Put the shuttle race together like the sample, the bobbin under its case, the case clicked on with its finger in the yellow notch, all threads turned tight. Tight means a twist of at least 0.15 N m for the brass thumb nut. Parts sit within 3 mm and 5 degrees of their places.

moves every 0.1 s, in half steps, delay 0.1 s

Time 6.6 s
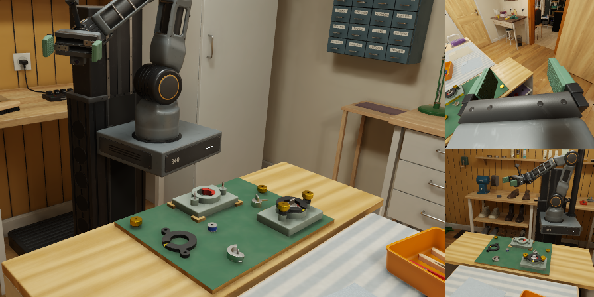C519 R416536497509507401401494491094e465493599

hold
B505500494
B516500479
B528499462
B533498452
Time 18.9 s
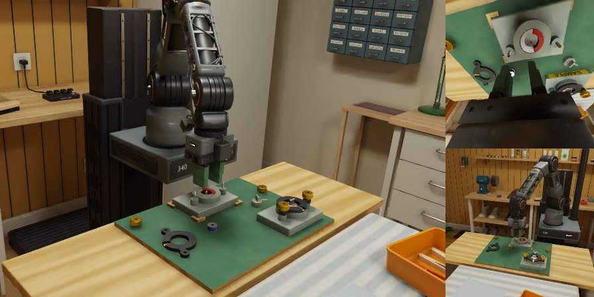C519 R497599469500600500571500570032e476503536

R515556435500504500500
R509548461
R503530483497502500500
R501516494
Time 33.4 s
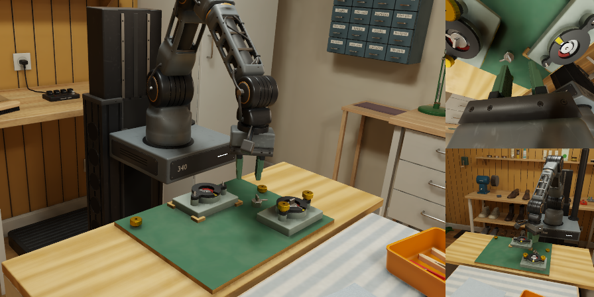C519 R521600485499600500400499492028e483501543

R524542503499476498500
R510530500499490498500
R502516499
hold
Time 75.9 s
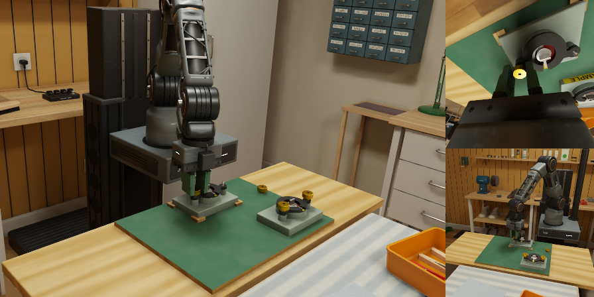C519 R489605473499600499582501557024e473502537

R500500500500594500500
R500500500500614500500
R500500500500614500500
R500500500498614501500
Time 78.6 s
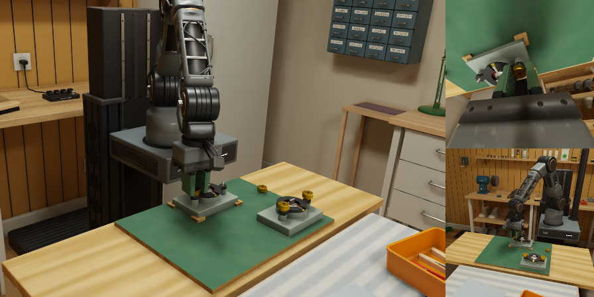C519 R489605473499600500419499441024e473502537

hold
hold
hold
hold
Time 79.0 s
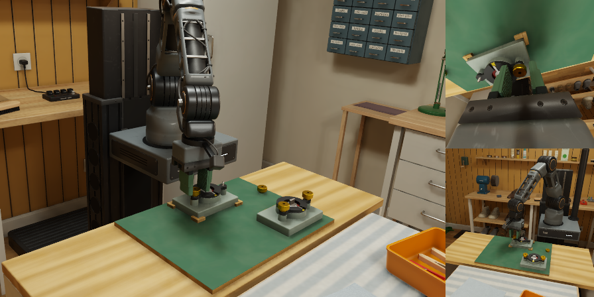C519 R489604473499600500419499441034e473502537

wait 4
R500502500
hold
R500502500
hold
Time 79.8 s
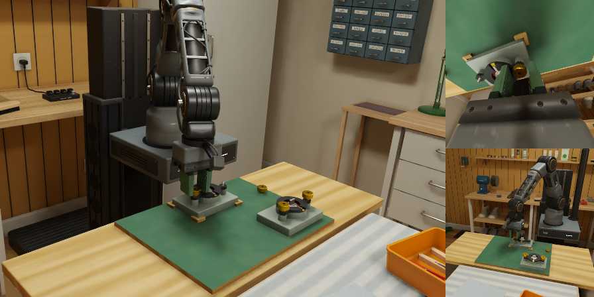C519 R489605473499600500419499441032e473502537

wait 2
R500496500
R500492500
R503480500500496500500
R506470505500490500505
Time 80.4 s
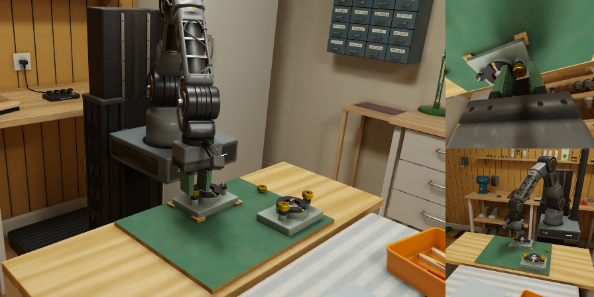C519 R489604473499600500419499441032e473502537

R519470516500470500500
R533478526500446500500
R548488537500422500500
R557498545500406500500
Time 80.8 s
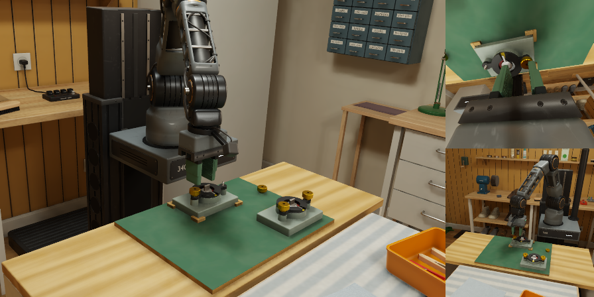C519 R494598476499600499435499424032e474499542

R562506549502400499500
R563510551503398500500
R562514549503398500500
R562518549502398499500
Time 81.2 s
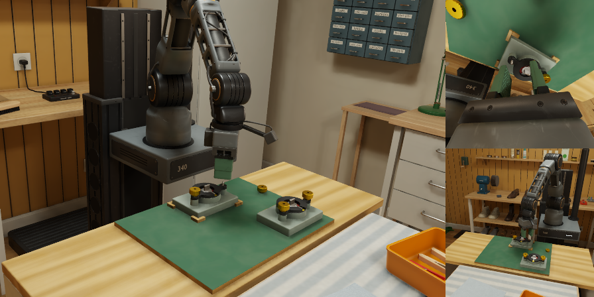C519 R507599486499600499501499400037e477498547

R562522549502398499500
R561524547502398499500
R561526547502400499500
R556528544502408499500
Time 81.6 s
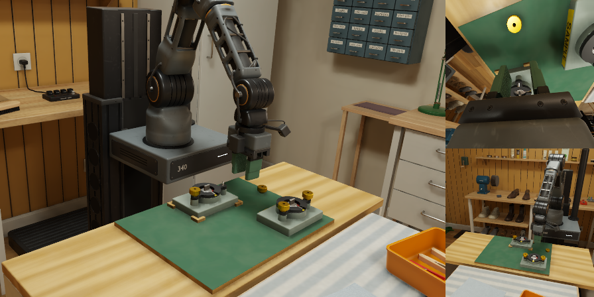C519 R520603496499600499571500429037e483498548

R544530535502426499500
R531528522502450499500
R515520511500474500500
R505510504500492500500
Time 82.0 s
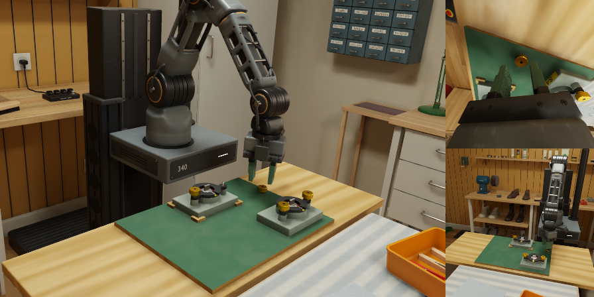C519 R530610504500600500597500477037e489501548

R498504501
hold
R500500500
R500500500500500500500
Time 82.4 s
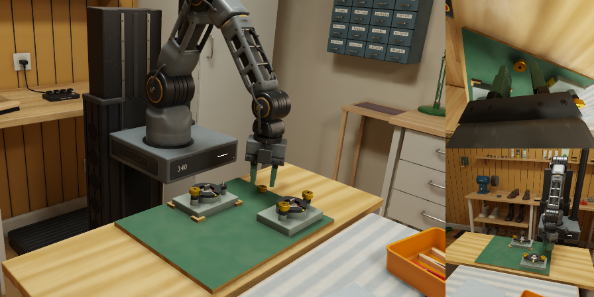C519 R531611505500600500598500481037e490501548

hold
R500500500
hold
R500506500
R499512498
R499516498
R500518500
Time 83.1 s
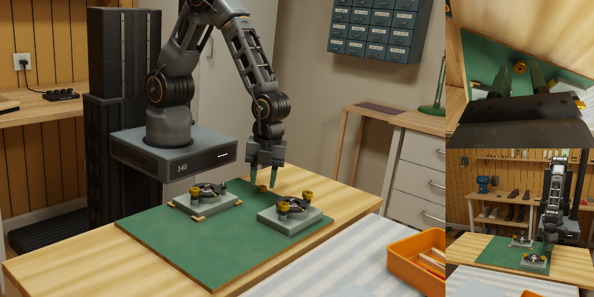C519 R531612504500600500598500481037e490502547

R500516500
R502510499
R502504499
R500502500
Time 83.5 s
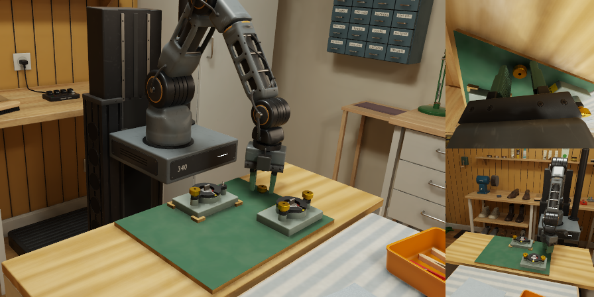C519 R531616504499600500598500481037e492503545

R498500501500500500483
hold
hold
hold
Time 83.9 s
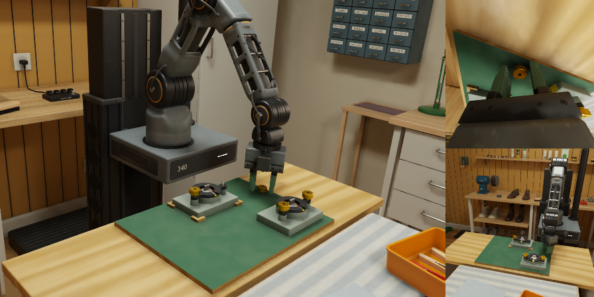C519 R531616504500600500598500481037e492503545

hold
hold
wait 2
R502496499
R499490498500498500500
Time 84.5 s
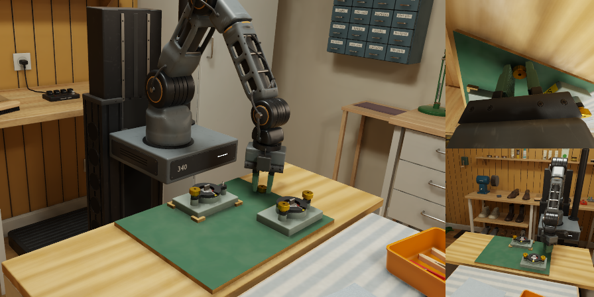C519 R531616504499600500598500481024e492503545

R492474496500490500500
R482460488500476500500
R460448475500448500500
R439444460500418500500
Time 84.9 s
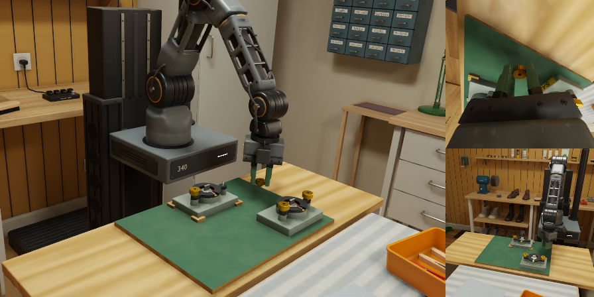C519 R528609503500600500600500494024e489501547

R425448453500398500500
R421458451501392502500
R429474455501404502500
R444490464501424502500
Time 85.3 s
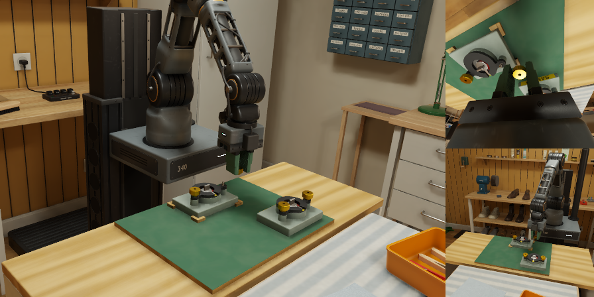C519 R512599493500600500578500563024e479497550

R467500477498452501500
R483504490498478501500
R496504498500492500500
hold
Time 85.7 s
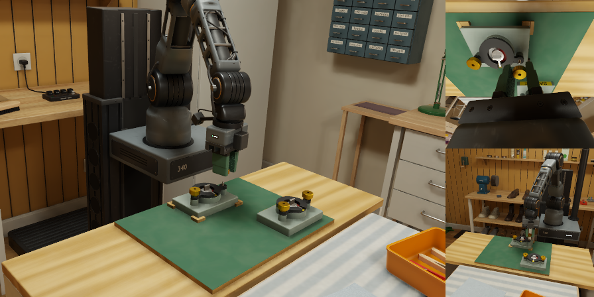C519 R505599489500600499556501583024e476497549

R500500500
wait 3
R502504499
R502510499
R502516499
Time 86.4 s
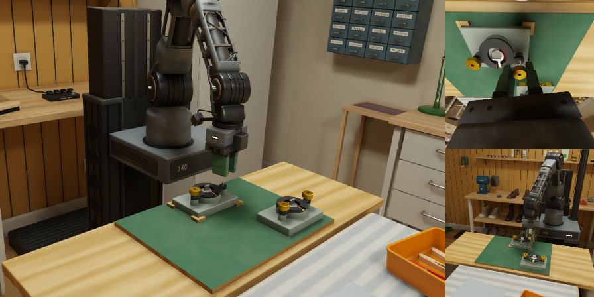C519 R505599489500600500555500583024e476497548

R500518500
R500518500
R500516500
R500512500
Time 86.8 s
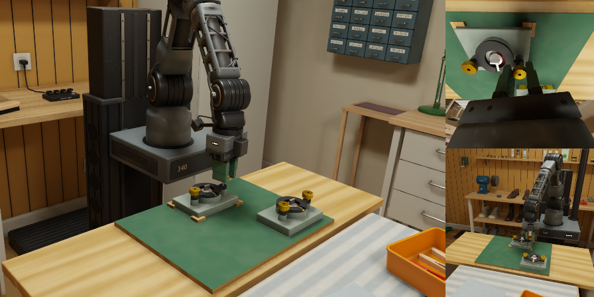C519 R506603489500600500555500583024e477498546

R500508500
hold
hold
R500504500500548500500
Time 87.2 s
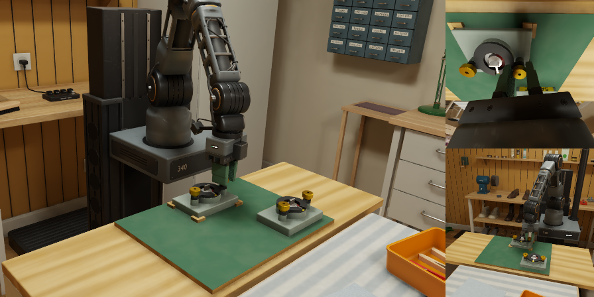C519 R506604489500600499555500583024e478498545

R500504500500596500500
R500504500500614500500
R500502500500614500500
R500502500498616501500
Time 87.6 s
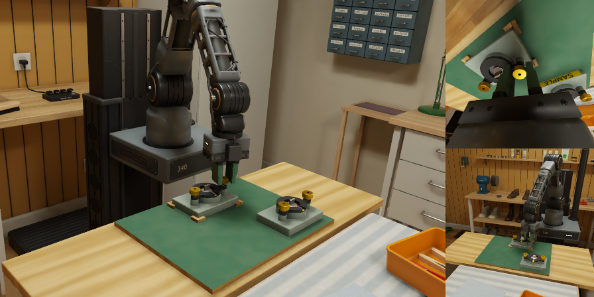C519 R505604488500600500595500533024e478499545

R500502500498618501500
R503502500499616498500
R503502500499616498500
R503502500499618498500
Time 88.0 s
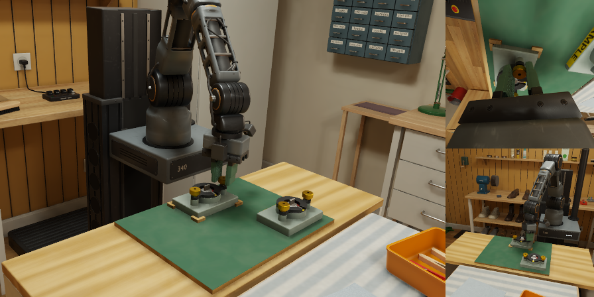C519 R505605488500600499587500450024e478499545

R503502500500618500500
R503502500500616500500
R503502500497616500500
R504502499497618500500
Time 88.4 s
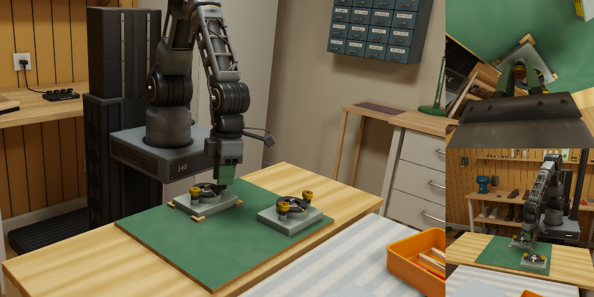C519 R505605489499600500518500402024e478499545

R503502498499616498500
R503502498499616498500
R503502498499610498510
R503502498499570498507
